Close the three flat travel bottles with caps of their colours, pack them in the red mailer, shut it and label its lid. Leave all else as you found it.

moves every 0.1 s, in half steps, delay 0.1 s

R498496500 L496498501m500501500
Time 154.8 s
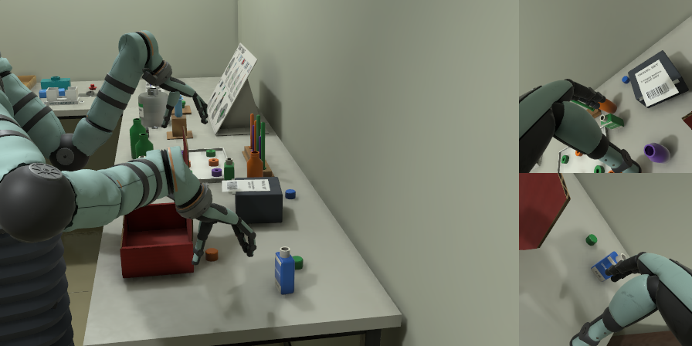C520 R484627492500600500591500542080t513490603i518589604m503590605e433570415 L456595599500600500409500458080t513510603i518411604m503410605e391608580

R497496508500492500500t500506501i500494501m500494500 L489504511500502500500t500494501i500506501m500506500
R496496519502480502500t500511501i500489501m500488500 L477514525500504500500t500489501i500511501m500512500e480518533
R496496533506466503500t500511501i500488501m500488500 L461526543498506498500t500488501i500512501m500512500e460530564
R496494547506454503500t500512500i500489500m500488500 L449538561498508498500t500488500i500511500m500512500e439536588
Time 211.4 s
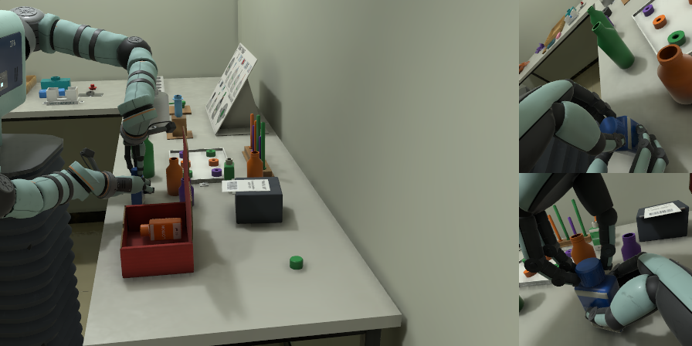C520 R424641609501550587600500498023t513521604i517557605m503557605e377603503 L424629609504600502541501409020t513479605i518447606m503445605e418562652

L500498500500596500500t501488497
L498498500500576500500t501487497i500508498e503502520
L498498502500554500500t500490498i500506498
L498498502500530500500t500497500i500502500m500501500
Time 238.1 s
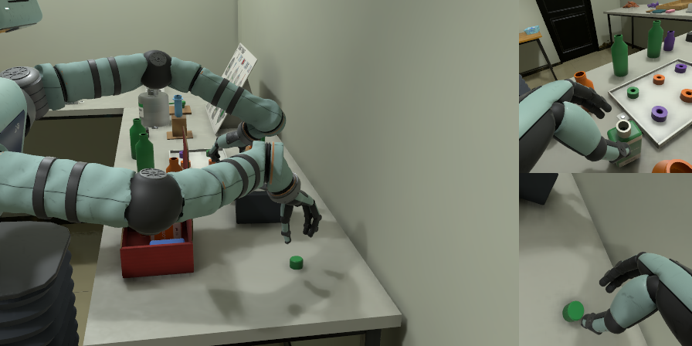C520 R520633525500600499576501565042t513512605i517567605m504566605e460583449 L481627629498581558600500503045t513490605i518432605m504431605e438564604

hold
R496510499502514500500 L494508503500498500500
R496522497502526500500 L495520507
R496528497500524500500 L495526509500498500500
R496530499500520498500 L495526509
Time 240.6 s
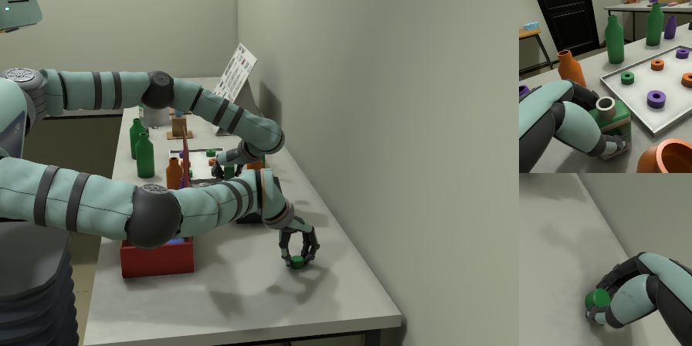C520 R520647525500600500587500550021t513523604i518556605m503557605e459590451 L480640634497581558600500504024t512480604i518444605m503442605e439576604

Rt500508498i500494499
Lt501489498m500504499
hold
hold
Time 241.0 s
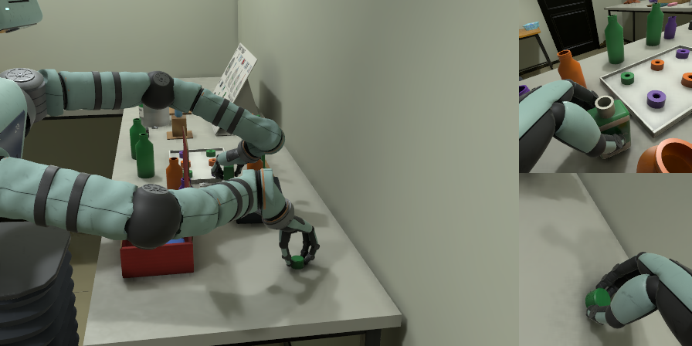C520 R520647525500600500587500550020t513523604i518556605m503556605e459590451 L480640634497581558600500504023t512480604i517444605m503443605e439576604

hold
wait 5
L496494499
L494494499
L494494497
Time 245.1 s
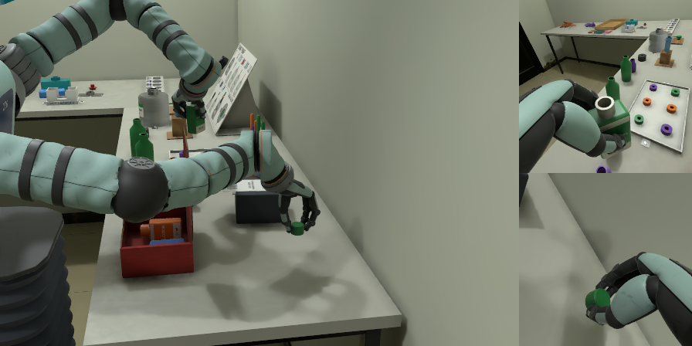C520 R519625525501600501587499550020t513523604i518556605m503556605e454577453 L462590611529581551588499452023t512480605i517444605m503443605e417522613

R500458498t502508498i499494498m501496498e482466520 L500456498e497464490
R498460498e482466518 L498458498e497466490
R496462499e482468520 L496460499e499466490
R496458499e483466522 L498458498e499466490
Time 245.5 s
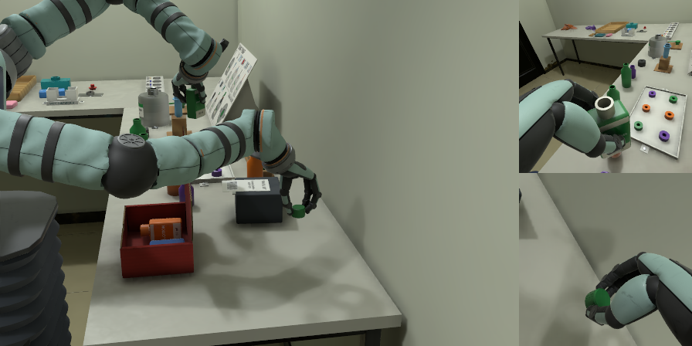C520 R520618525501600501587499550020t513522604i517555605m504555605e451571456 L462582611529581551588499452023t512480604i517444605m503443605e416515611

R496460499e483464522 L500458498e499468492
R498458498t500508498i500497499m500499499e483464524 L500458498e499466492
R498460498e483466526 L498458498e501466490
R498468498e481468529 L498466500e501470492
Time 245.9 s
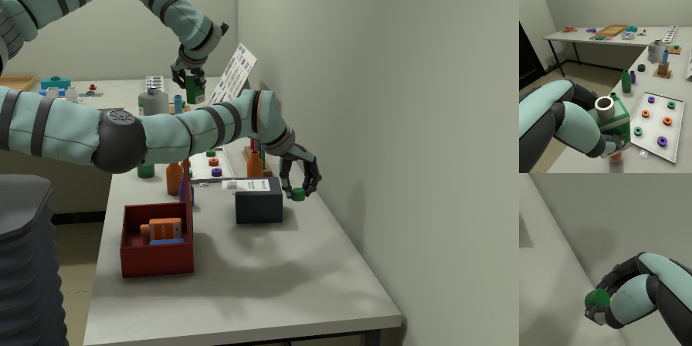C520 R520608525501600501587499550021t514522604i517556605m504556605e446561461 L462572610529581551588499452023t512480604i517444605m503443605e415504609

R498478498m500497499e483474528 L500478500500502502500e505480493
Re488494518
R498498498500502500500 L498496498500500500500
hold
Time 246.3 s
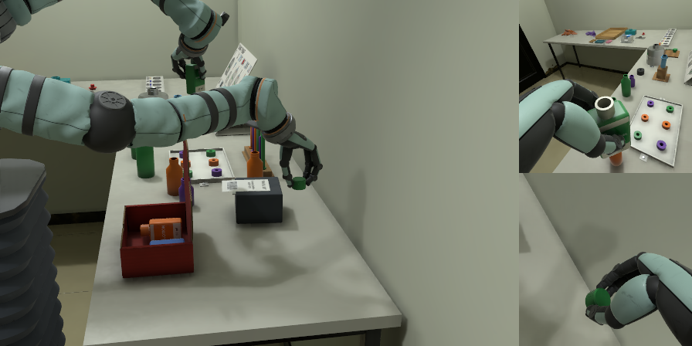C520 R519605525500600501587499549021t514523604i518556605m504556604e443559464 L462569611528581551587500451023t512480604i517444605m503443605e415502608

R498492498500500500500
Rt499507499i500495499m500497500
L496494497
B492498496
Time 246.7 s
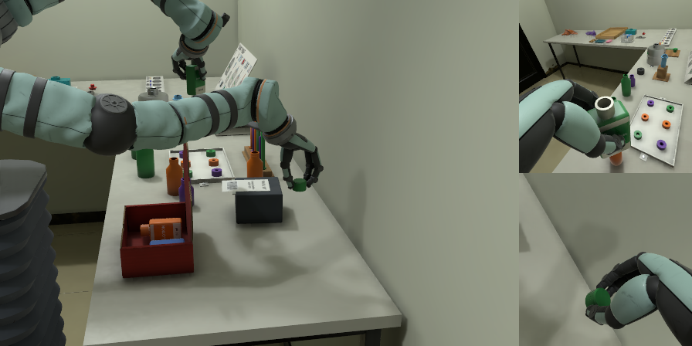C520 R520605525500600501587500549021t513522604i518556605m504556605e444559464 L462569611528581551588500452023t512480604i517444605m503443605e415501608

B478495489
B464492482
B455491478
B452490477
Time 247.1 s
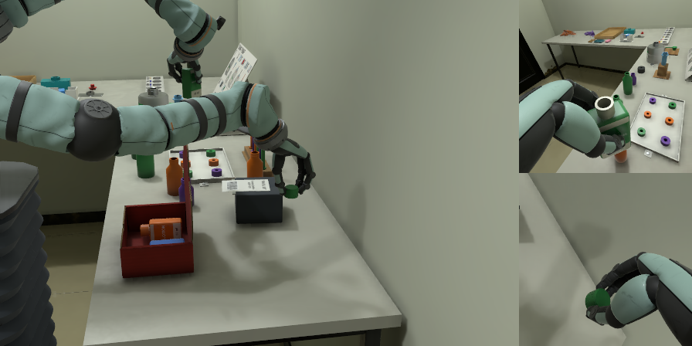C520 R513606517499600500589500546021t512522605i518556605m504556605e434560457 L459570605529582550586500449023t512480604i517444605m503443605e409501604

B458491479
B469493485
B485497492
hold
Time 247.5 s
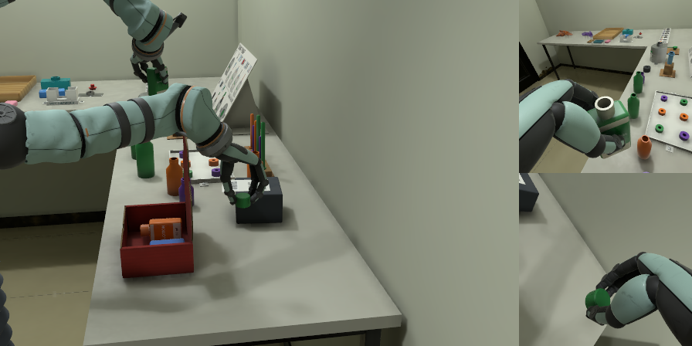C520 R491603500501600501591498541021t512522605i518555605m504556605e413559448 L442567591534581549583499444023t512480604i517444605m503443605e398501594

hold
hold
hold
Rt502507498i499496499 L481486494t502489498
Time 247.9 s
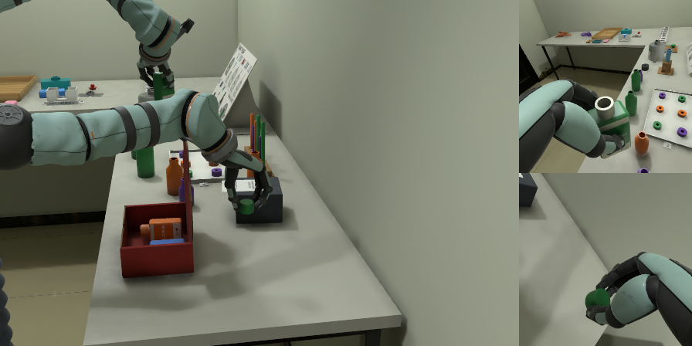C520 R495606501500600500592500540021t512522605i518555605m504556605e412559447 L446570592532582548582501443023t512480604i517444605m503443605e397501594

hold
hold
hold
R493504495500486500500 L502512482500510500500
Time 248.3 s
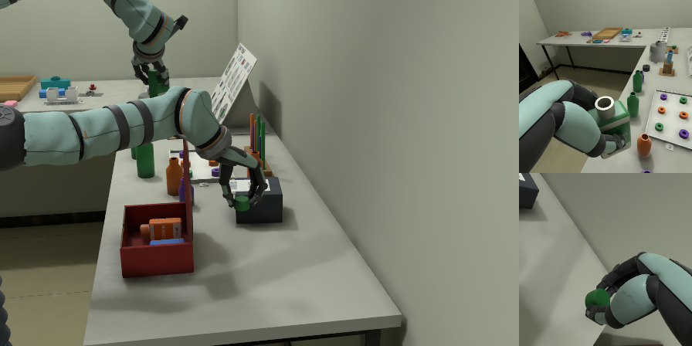C520 R493604500500600501591499540021t514522604i517556605m503556605e412559447 L444569591533581548582500443023t512480604i517444605m503443605e397501593

R478504487500468500500 L496524456500520500500
R463504477500452500500 L491534431500530500500
R454506472500440500500t499508498i500495499 L491544414500540500500
R452508472500434500500t499509498m500497499 L492552406500544500500
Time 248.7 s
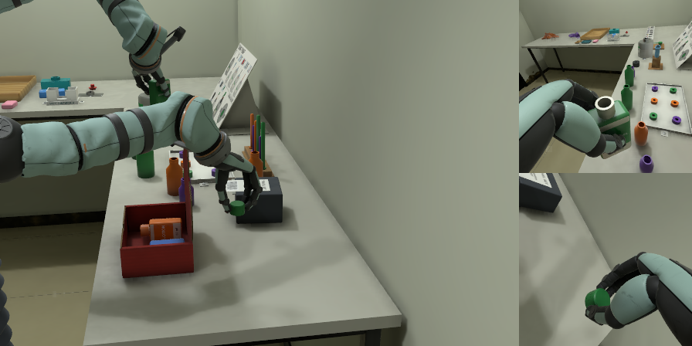C520 R489606498500600500580500560021t514522604i517556605m503556605e411562440 L444575583539581543574500432023t512480604i517444605m503443605e400504591

R454510474500432502500t500511497i500494498m500496498 L494554406500544500500
R454512474500430502500 L496556408498546500500
R452512474500428502500t501510498 L496558410498546500500
R452510474500428502500i500494499 L494556408498546500500
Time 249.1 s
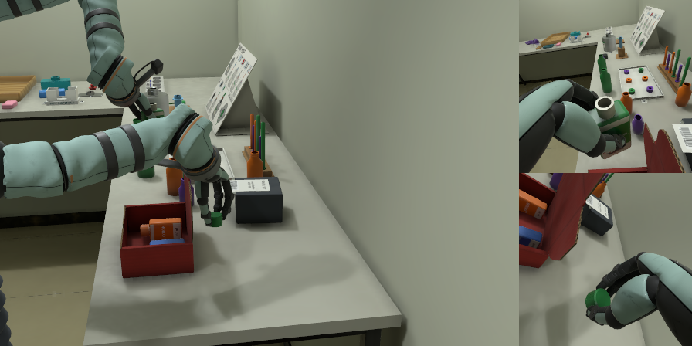C520 R479609492500600500540500592020t513523604i517555605m503556605e408566434 L444587561551581528546501411023t512480604i517444605m503443605e407513582

R450512472500430502500 L494556406498546500500
R450510472500430502500 L494556406498546498500
R450510474500430502500 L494556408498546498500
R451510476500428500500 L496556408500546500500
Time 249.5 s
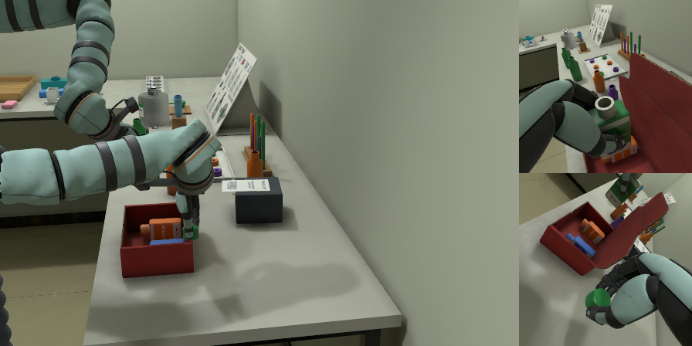C520 R468613485500600501481499598020t513523604i518555605m503556605e408567435 L443602537558581505509500400023t512480604i517444605m503443605e413529568

R450512474498428500500 L498556409500546500500
R450512474498430502500 L496556410498546500500
R450510474498430502500 L496556410498546498500
R452510474498428500500 L498556409500546498500
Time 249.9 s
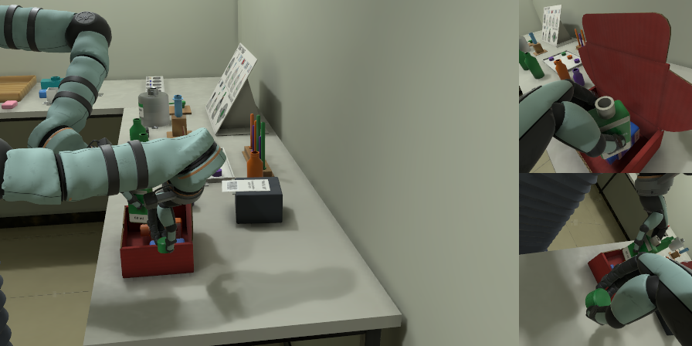C520 R459616480500600501438499578020t513523604i518555605m503556605e409566437 L443614518556582488478500402023t512480604i517444605m503443605e413541561

R452510474498430500500 L498554409500546498500
R452510474498432500500 L499552411498546500500
R456510473498436500500e498500488 L500552419498542500500
R469506476498456502500e504490483 L499548446500530498500
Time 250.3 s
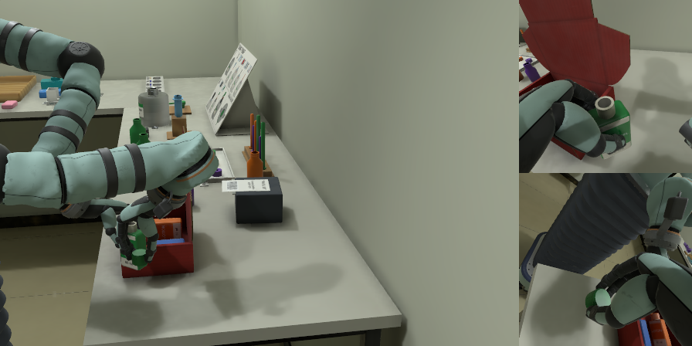C520 R448619473501600500405500530020t513523604i518555605m503556605e408568435 L443629494547582467443499418023t512480604i517444605m503443605e409556549

R483500476498476502500e504486483 L498544472500518498500
R492498485500490500500e505492491 L501538490
R498498496500496500500 L502532500t500491498i500505499m500503499
L499518504t500497500i500502500m500501500
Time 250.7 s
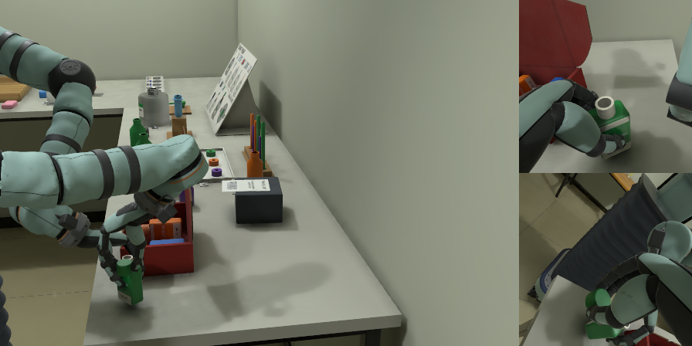C520 R445620469500600500401500513020t513523604i518555605m503556605e408567432 L443639488544581462434500425023t512480604i517444605m503443605e406562545

R496496502 L499502504t500501500i500499500m500499500
Lt500501500i500499500m500498500
Lt500502500i500498500m500498500
Lt500502500i500497500m500497500
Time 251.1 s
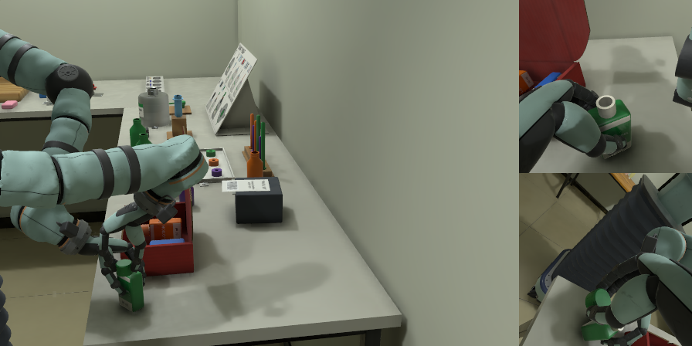C520 R445620469500600500401500513020t513523604i518555605m503556605e408567432 L443641488544581462434500425027t513482605i517442605m503442605e406562545

Lt500505500i500494500m500494500
Li500494500
Lt500503500
hold
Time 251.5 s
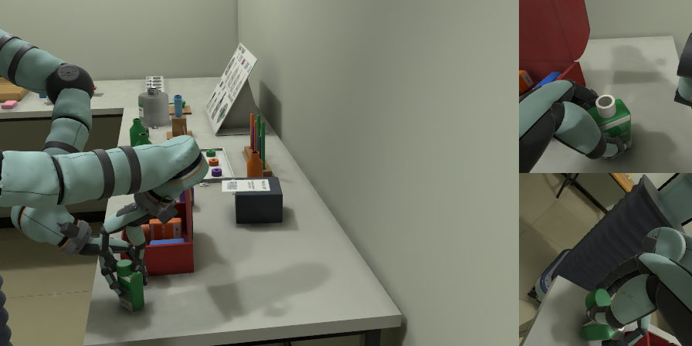C520 R445620469500600500401500513020t513523604i518555605m503556605e408567432 L443641488544581462434500425037t513486605i518436606m503436605e406562545

R498496500
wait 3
L498496502498500498500
L498498502491500489500
L496500502481500478500
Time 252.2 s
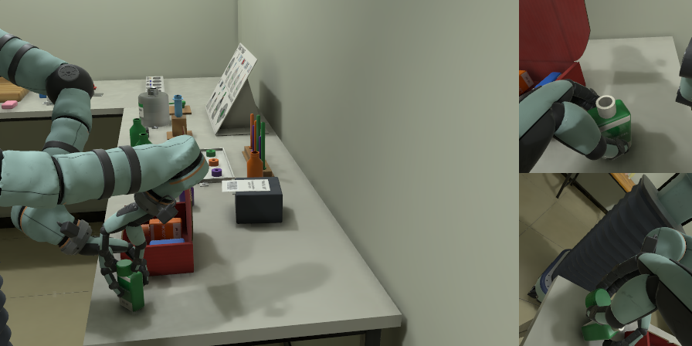C520 R445620469500600500401500513020t513523604i518555605m503556605e408567432 L443640488545580460434500425038t512486605i518435606m503436605e406563546

L495502505474500469500
L495502505469500466500
L496500502474500471500
L496500501481500478500t500495500i500503500m500503500
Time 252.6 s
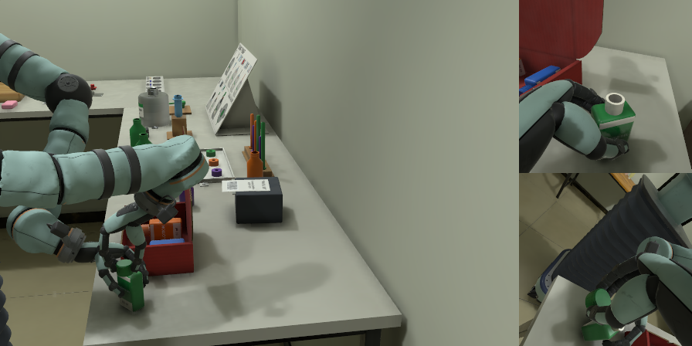C520 R445620469500600500401500513020t513523604i518555605m503556605e408567432 L443641488561559447434500425038t512486605i518435606m503436605e403570548

L496498501488500487500t500493500i500506500m500505500
L498498502
Lt500494500i500506500m500505500
Lt500495500i500506500m500505500
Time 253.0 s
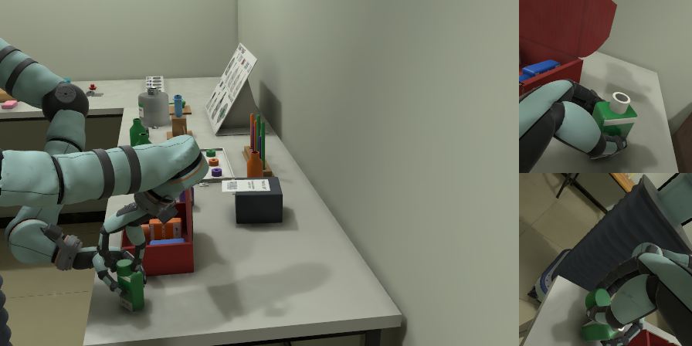C520 R445620469500600500401500513020t513523604i518555605m503556605e408567432 L443641488565550443434499425028t513481605i518440606m503440605e402572548

Lt500500499i500501500m500505500
Lt500496499i500503499m500500499
Lt501491498i500505498m500500499
Lt501486497i500507498m500501499
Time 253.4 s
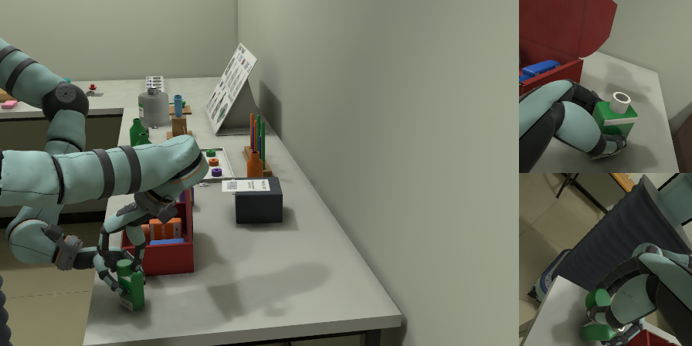C520 R445620469500600500401500513020t513523604i518555605m503556605e408567432 L443641488565550443434499425025t513480605i518443606m503442605e402572548

Lm500503499
Lt501489497i500508498
hold
hold
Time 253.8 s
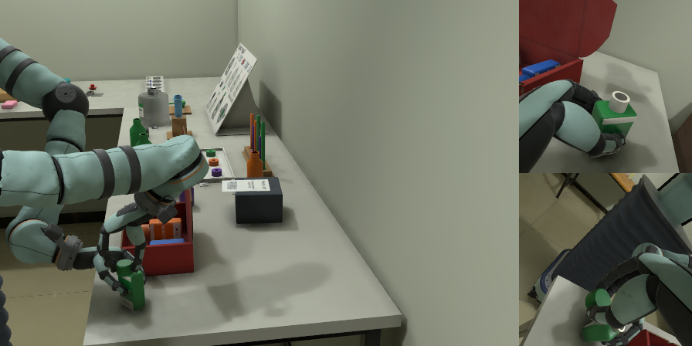C520 R445620469500600500401500513020t513523604i518555605m503556605e408567432 L443641488565550443434499425023t513478604i518443605m503442605e402572548

L498496500
hold
hold
R497494504
R494486519
